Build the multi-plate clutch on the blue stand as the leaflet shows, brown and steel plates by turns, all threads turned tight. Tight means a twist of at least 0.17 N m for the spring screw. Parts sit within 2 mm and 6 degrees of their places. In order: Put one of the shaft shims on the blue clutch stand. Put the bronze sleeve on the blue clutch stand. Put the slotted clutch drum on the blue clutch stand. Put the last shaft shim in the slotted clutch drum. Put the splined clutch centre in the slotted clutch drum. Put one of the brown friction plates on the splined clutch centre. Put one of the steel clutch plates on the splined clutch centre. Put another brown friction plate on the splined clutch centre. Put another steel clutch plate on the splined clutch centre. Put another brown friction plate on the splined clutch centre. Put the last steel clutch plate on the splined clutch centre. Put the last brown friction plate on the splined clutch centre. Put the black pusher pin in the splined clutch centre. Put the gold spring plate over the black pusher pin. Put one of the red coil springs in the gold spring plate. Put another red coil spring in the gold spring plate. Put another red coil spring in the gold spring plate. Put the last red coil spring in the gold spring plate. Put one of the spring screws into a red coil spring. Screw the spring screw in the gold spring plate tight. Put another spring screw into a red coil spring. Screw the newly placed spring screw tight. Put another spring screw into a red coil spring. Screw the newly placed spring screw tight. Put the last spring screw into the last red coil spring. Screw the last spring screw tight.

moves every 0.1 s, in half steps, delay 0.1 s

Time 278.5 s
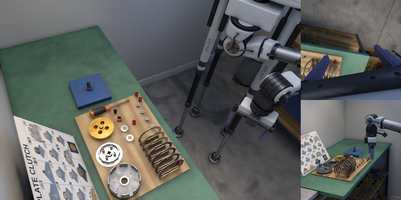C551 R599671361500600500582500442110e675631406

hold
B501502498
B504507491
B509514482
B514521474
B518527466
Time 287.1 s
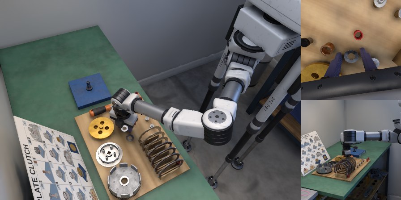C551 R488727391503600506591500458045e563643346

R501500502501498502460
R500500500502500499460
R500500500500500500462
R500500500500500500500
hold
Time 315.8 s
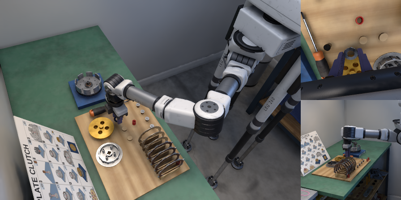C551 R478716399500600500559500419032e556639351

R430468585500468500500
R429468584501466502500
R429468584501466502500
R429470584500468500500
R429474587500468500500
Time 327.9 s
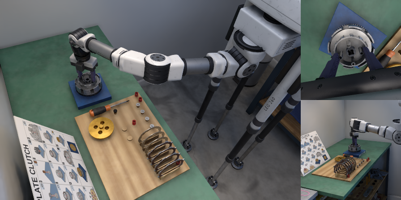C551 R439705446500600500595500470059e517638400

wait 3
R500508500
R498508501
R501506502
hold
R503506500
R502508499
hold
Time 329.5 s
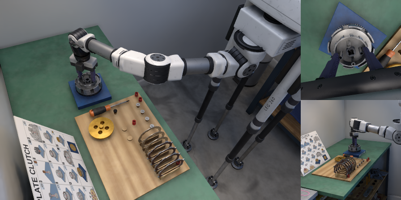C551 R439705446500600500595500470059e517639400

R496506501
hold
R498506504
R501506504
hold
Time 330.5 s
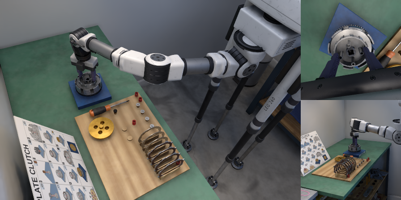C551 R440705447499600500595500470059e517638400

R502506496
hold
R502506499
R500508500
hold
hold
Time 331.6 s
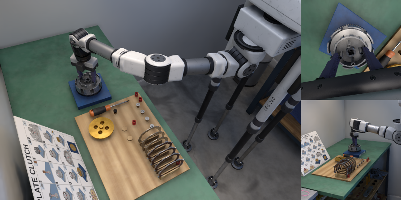C551 R440705446500600500595500469059e517638399

hold
R496508495
R496508498
R494506499
R494506502
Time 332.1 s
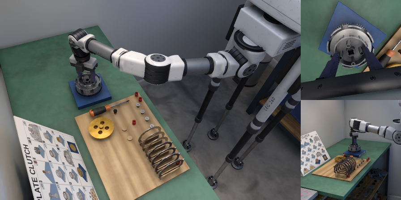C551 R439705445501600500595500469059e517639400

R493508501
R494508502
R494506505
R495506507
R494506508
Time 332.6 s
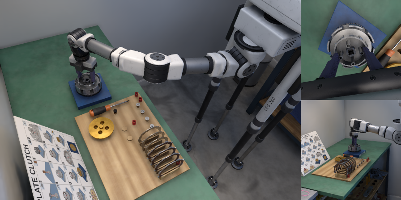C551 R439705446501600499595498470059e517639401

R495506509
R498506510
R499506508
R500506510
R502506509
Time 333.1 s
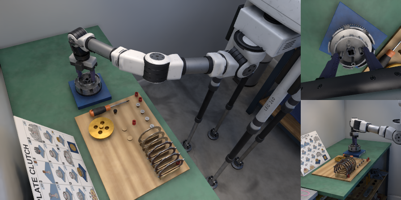C551 R439705447500600499595499470059e517639402

R504506505
hold
R504506502
R506508501
R506506498
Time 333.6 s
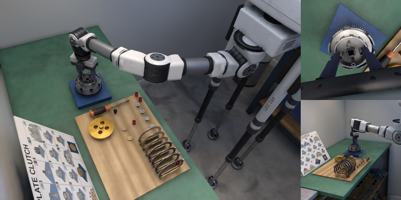C551 R440705447499600500595500470059e517638400

R503506497
R500506500
R498508501
hold
hold
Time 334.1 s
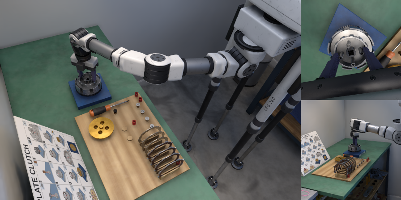C551 R440705447500600500595500470059e517639400

R500508500
R500506497
R499506493
R500506490
R500506490
R500508490
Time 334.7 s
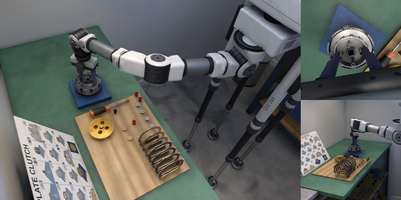C551 R440705446500600501595501469059e517639399

R498506488
R497506490
hold
R497508497
R496506498
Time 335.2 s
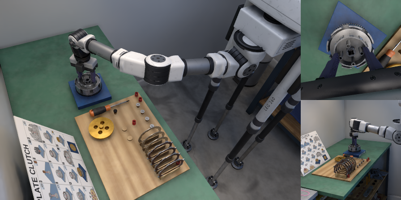C551 R440705445500600501595500469059e517639399

R496506501
R495506504
R498506504
R499506506
R499506506500502500500
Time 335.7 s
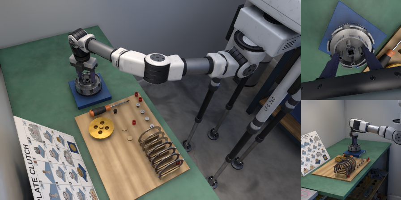C551 R439705446500600499595500470059e517639400

R499506506500506500500
R503506503500502500500
R501506502501496502500
R502506499502492499500
R502508499502496499500
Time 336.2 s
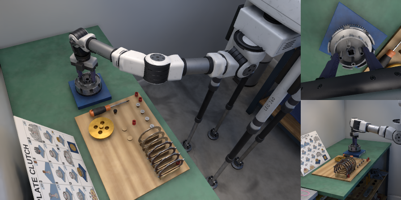C551 R439705446500600499595500470059e517639400

R502506499500504500500
R502506499500508500500
R502508496
R502506496499496498500
R500506497499492498500
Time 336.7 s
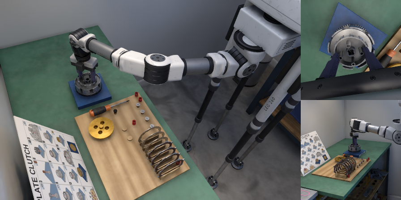C551 R440705446500600500595500468059e517639400

R497506497
R497506497500502500500
R499506498500506500500
R497504500500506500500
R499500498
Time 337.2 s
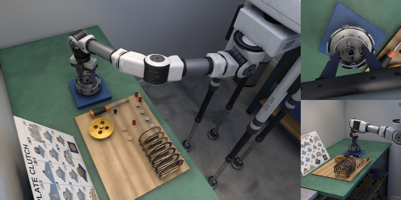C551 R439707446501600500595499468059e517639400

R499502498
R499508498
R499510498
R500512500500500500500
R500510500
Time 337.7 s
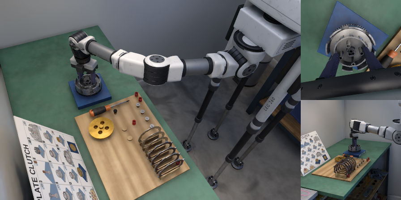C551 R439708446501600500595499467059e517640400

R500512500
R500510500
R500512500502500499500
R500514500
R501516502
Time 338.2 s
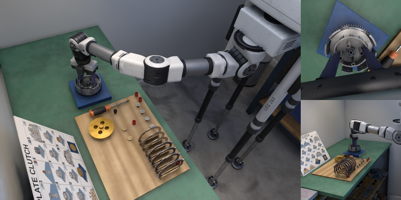C551 R439709446501600500595499467059e517641400

hold
R502514499
R502512499499500498500
hold
R500500500500500500500
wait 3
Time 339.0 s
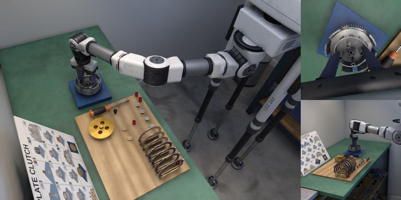C551 R439710446501600500595499467059e517641400

hold
R500500500500500500510
R500502500500500500509
hold
hold
hold
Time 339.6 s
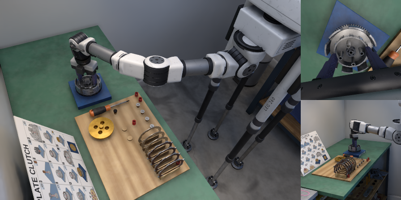C551 R439710446501600500595500467068e517641400

R506488495503498497500
R516466485506494495462
R536460465515486493500
R573474441523476484500
R583480425530470483500
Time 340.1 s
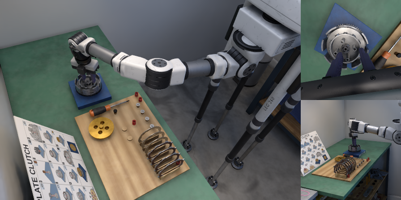C551 R447704440505599510597498476030e522639388

R585484423533468481500
R584480426533468481500
R584476426533468481500
R583472425535466482500
R580472424536466481500
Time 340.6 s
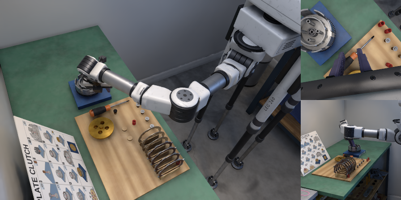C551 R468698420512590541599486502030e543644359

R580470424535468479500
R580470424533468481500
R580468424533468481500
R579470423533468481500
R577470424533470481500e613526462
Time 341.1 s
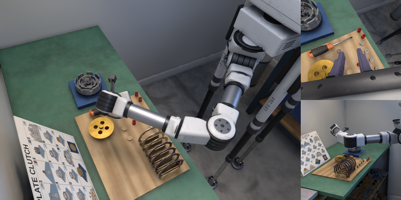C551 R486691402510574566592468521030e566650345

R577470424535470482500
R576468422535468482500
R573468422532468482500
R573468422532470482500
R573470422533470481500
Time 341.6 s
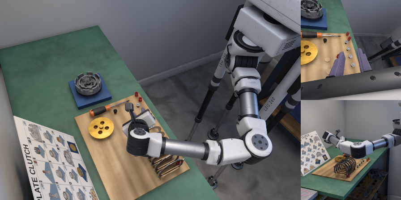C551 R506683382498551586578447533030e595658338

R572470421533468481500
R572470421532468482500e594512511
R574470419533470483500e587510515
R572472418533470483500e582510518
R570486418533470483500e575516522
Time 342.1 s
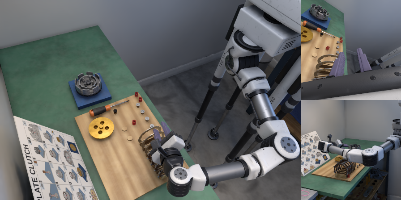C551 R527675359476523594556424533030e624663341

R568506419532470482500
R563536425530472483500
R555566435525476487500
R545584445521480488500
R538592451518482490500
